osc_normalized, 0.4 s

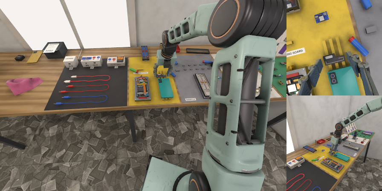R 599 249 36, 22 9 -97, 40 -92 0, 70. Base. Camera -10 160 595, 57 20 -79, 33 -94 0

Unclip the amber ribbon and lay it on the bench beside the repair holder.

[-0.227, 0.070, 0.173, -0.050, 0.095, -0.001, -0.01, 0.000, 0.000, 0.000]
